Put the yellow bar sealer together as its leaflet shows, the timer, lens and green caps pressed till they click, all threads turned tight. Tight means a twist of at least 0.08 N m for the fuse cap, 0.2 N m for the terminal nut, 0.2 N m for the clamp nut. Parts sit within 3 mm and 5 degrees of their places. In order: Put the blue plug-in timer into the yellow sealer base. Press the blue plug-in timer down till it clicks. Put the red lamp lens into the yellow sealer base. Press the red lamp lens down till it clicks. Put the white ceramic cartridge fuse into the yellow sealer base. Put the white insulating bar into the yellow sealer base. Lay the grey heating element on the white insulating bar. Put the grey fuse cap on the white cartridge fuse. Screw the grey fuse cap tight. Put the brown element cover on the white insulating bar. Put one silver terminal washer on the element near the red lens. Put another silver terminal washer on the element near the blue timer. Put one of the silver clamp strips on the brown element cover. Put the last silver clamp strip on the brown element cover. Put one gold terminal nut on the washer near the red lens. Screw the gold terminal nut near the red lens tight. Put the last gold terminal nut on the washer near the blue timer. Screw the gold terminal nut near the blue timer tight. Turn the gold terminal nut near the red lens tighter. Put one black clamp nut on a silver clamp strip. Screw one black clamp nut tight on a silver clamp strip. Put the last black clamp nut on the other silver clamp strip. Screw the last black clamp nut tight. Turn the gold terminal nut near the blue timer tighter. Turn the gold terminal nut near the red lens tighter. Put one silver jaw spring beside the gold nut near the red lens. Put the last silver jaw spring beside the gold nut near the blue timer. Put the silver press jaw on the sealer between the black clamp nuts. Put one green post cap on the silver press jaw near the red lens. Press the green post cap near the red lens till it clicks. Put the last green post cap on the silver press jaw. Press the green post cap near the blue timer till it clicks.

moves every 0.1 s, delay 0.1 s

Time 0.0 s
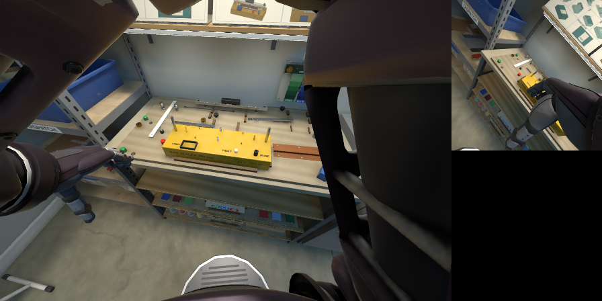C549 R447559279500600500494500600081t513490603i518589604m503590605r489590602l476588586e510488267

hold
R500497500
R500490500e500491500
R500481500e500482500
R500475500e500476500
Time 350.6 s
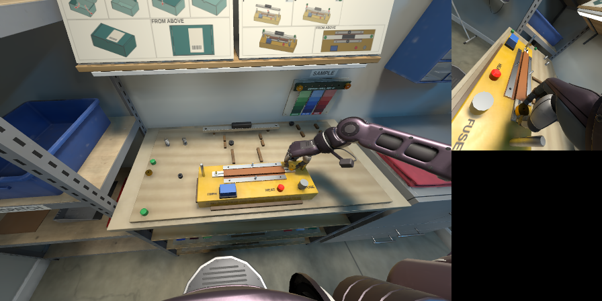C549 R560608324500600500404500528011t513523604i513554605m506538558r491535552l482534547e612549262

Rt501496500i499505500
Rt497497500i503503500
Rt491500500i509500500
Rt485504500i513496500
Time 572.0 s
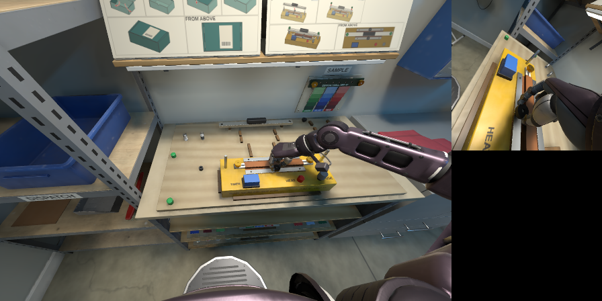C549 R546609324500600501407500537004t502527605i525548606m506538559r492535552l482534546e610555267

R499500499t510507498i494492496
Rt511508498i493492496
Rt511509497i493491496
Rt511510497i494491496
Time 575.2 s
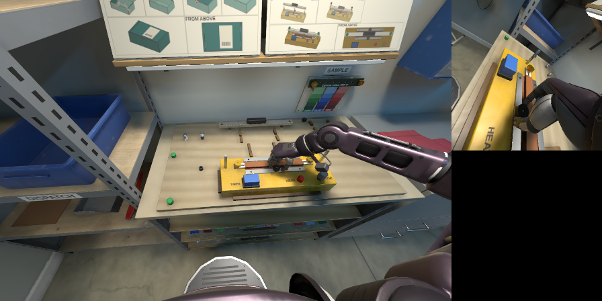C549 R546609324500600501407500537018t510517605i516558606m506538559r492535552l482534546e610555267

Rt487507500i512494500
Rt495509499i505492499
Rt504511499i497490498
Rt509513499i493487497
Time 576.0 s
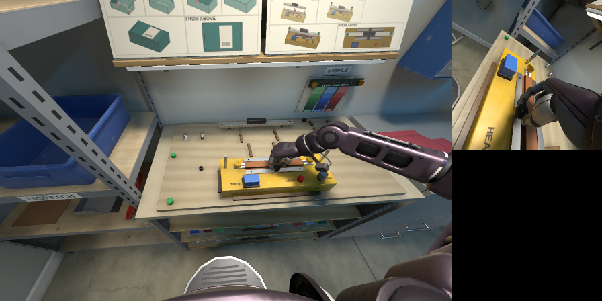C549 R546609324500600501407500537005t502526605i524549606m506538559r492535552l482534546e610555267

Rt511508498i493492496
Rt512509497i494491496
Ri494490496
Rt511512496i496489496
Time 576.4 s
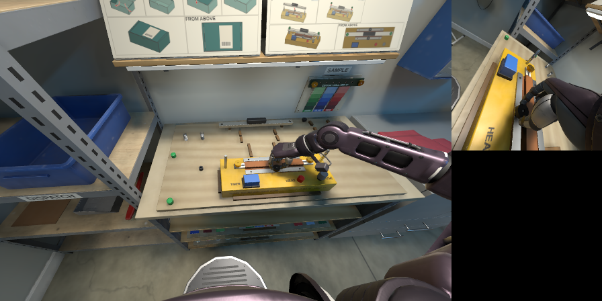C549 R546609324500600501407500537010t508522605i517552606m506538559r492535552l482534546e610555267

hold
Rt505500500i498501500
Rt503498500i498504500
Rt502496500i498505500
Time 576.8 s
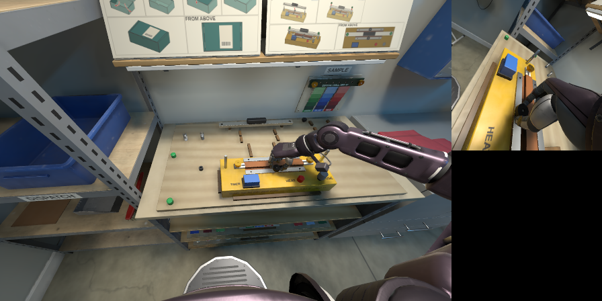C549 R546609324500600500407500537014t513520605i513555606m506538559r492535552l482534546e610555267

Rt499497500i501503500
Rt492499500i507501500
Rt486503500i512497500
Rt485507500i513494500
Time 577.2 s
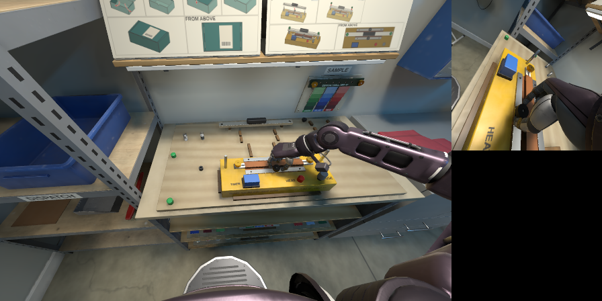C549 R546609324500600501407500537017t507518605i519557606m506538559r492535552l482534546e610555267

Rt492508499i508493499
Rt501510499i501491498
Rt508512499i495488497
Rt509511499i493488497
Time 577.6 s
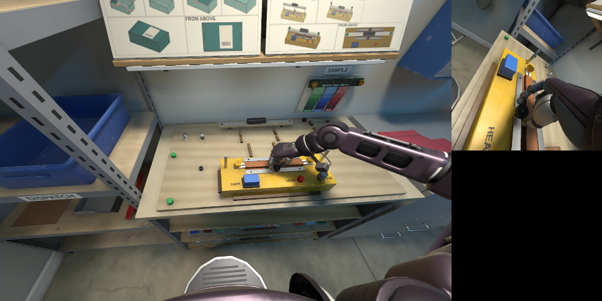C549 R546609324500600501407500537004t500527604i526548605m506538559r492535552l482534546e610555267

Rt510507500i494491498
Rt510507499i494492497
Ri494492496
Rt511508498i494492496
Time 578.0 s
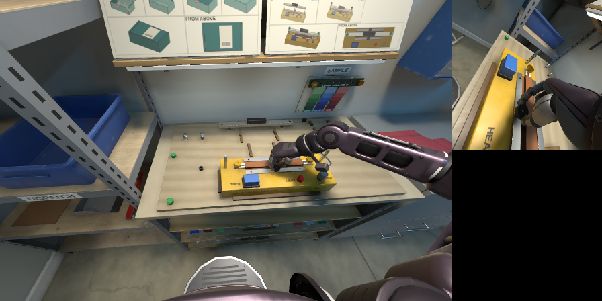C549 R546609324500600501407500537006t503525605i523549606m506538559r492535552l482534546e610555267

Rt512509497i494491496
Rt512510497i494491496
Rt511511497i495490496
Rt510512496
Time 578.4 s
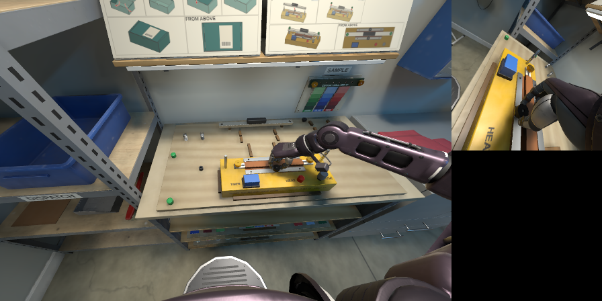C549 R546609324500600501407500537011t509522605i516553606m506538559r492535552l482534546e610555267

hold
Rt504499499i498502500
Rt503496500i499505500
Rt501496500
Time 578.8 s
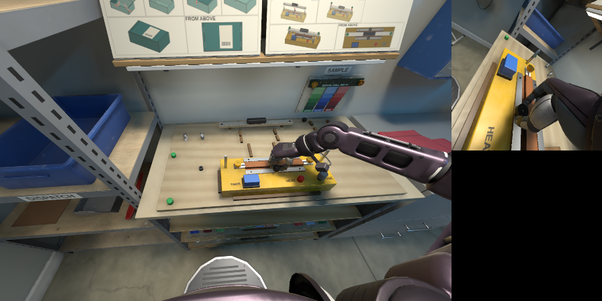C549 R546609324500600501407500537014t514520604i513555606m506538559r492535552l482534546e610555267

Rt494498500i504503500
R499500500t488501500i510499500
Rt485505500i514495500
Rt489508500i511493500
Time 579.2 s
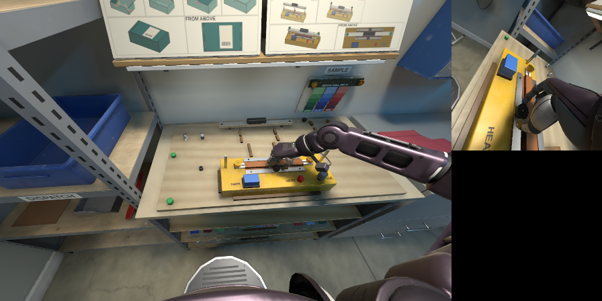C549 R546609324500600501407500537016t504519604i522556606m506538559r492535552l482534546e610555267

Rt497509500i504491499
Rt505511500i496489498
Rt509512499i493487497
Rt510507499i494491497
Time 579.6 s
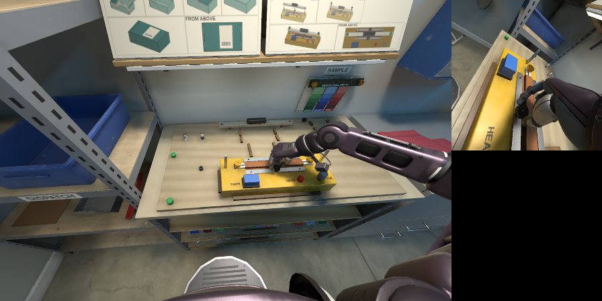C549 R546609324500600501407500537004t501527605i525548605m506538559r492535552l482534546e610555267

Ri494491497
Rt510507498i494492496
Rt510508498i493492496
Rt511508498
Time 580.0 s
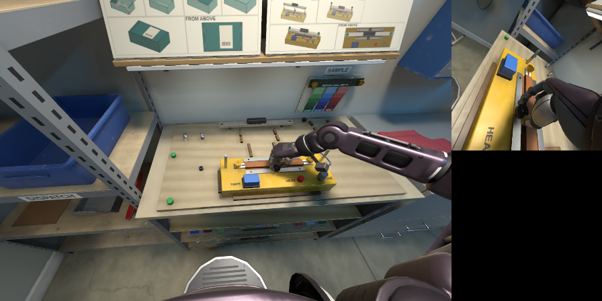C549 R546609324500600500407500537007t503525604i522550606m506538559r492535552l482534546e610555267

Rt512509497i494491496
Rt512511497i495490496
hold
Rt510513497
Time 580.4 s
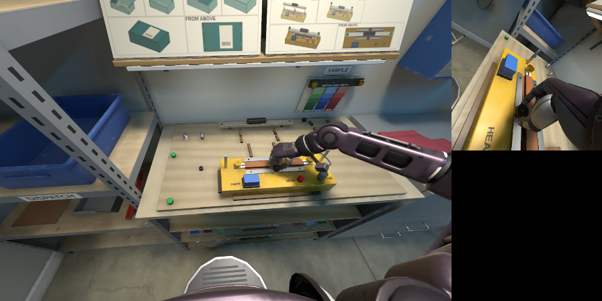C549 R546609324500600501407500537011t509522604i515553606m506538559r492535552l482534546e610555267

Rt505511497i499490497
Rt505504499i499497499
Rt504497500i498504500
Rt505496500i499505500
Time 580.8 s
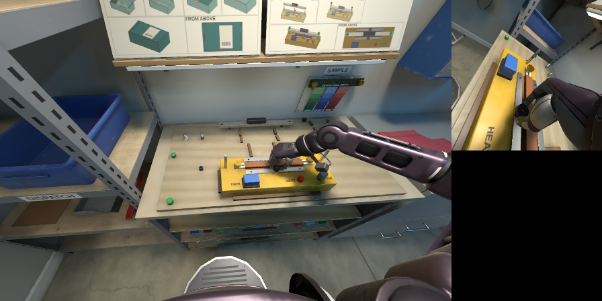C549 R546609324500600501407500537013t512521605i513554606m506538559r492535552l482534546e610555267

Rt503496500
Rt500498500
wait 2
Rm500500501
Rt499501500i500502500m500500502r500499503l500500501
Rr500498503
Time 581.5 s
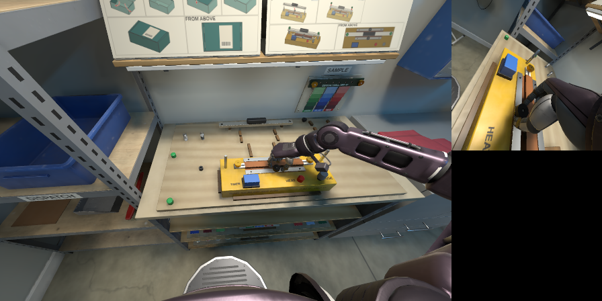C549 R546609324500600501407500537018t513517605i512558606m506538560r492535552l482534546e610555267

Rt499506500i500494500m499499503r500499503l500499504
Ri500494500
Rt500505500i501493500
Rt500500499i501493500
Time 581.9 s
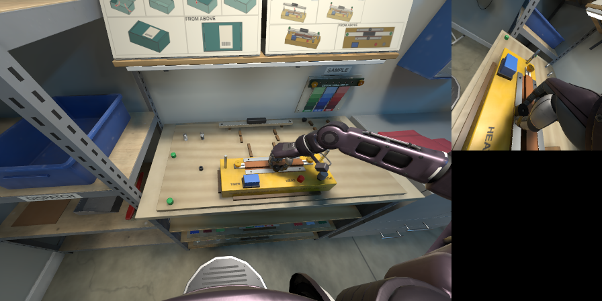C549 R546609324500600501407500537012t513521605i513555606m505536562r492534555l482533550e610555267

Rt500505499i501494499
Rt501510498i501490497m500500498r500500498l500500498
Rt501513497i501489495m500500497l501500498
Ri501490496r500500497
Rt501513497i502488496m500500497l501500498
Rr500500498
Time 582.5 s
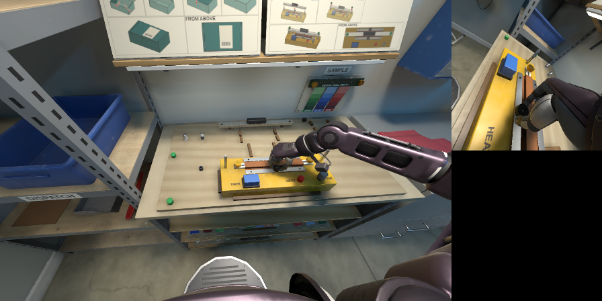C549 R546609324500600501407500537011t513522604i513553605m505537559r492534552l483533547e610555267

Rm500500497r500500498l500500498
hold
Rm500500497r500500498l500500498
hold
Rm500500498r499500498l500500498
Rm500500498
hold
Rm500501498r500501499l500501499
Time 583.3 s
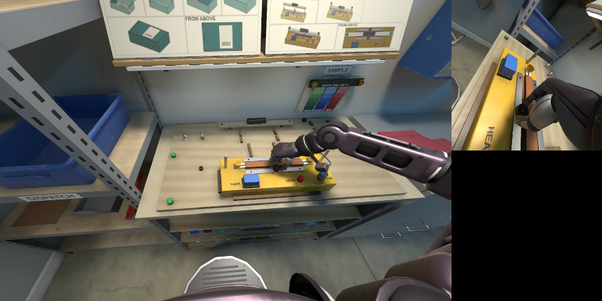C549 R546609324500600501407500537011t513522604i513553605m505537553r492534548l482534544e610555267

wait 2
Rt501505499i501495499m500499502r500499501l500499501
Rt500496500i500504500r500499502l500499502
Rt498495500i501505500m500499503r500499503
Rt494497500i506503500m500500503l501500502
Rt488502500i511498500r500500502
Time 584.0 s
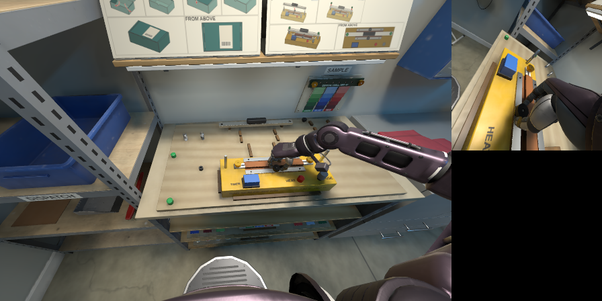C549 R546609324500600501407500537017t511518605i514557606m505537556r492533551l482533546e610555267

Rt487506500i513494500r500500502l500500502
Rt491508500i509493500m500500501
Rt499509500i502492499m500500501
Rt506511499i495489497r500500501
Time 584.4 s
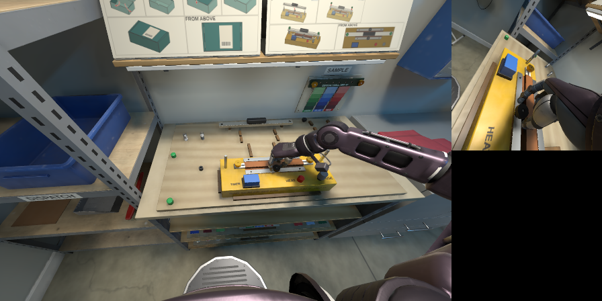C549 R546609324500600501407500537006t499525605i527550606m505537558r492533553l482533547e610555267

Rt509512499i492488496m500500501
Rt510507499i494491497l501500501
Rm500500501r500500501
Rt511506499i495491497
Ri494491496
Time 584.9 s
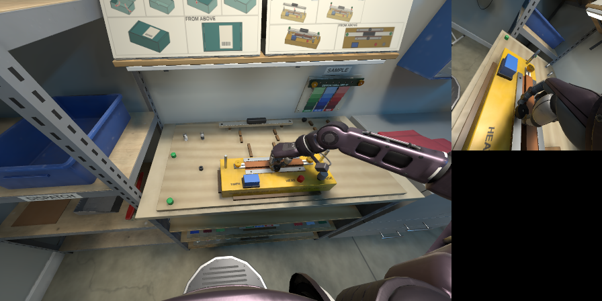C549 R546609324500600501407500537003t502527604i524549606m505537559r492533554l482533548e610555267

Rt511507498i493491496
Rt512508498i493491496
Rt513509497
Ri496490496
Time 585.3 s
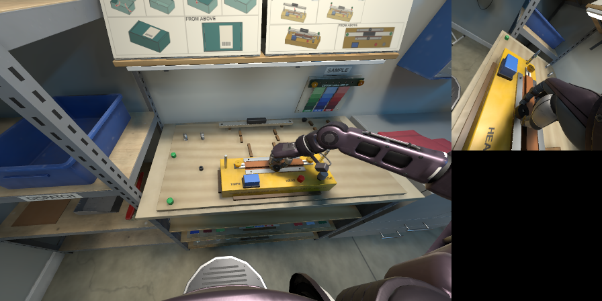C549 R546609324500600500407500537008t504524604i517551606m505537559r492533554l482533548e610555267

Rt512512497
Rt508510498i499491497
Rt507503499i499497499
Rt507496500i498504500
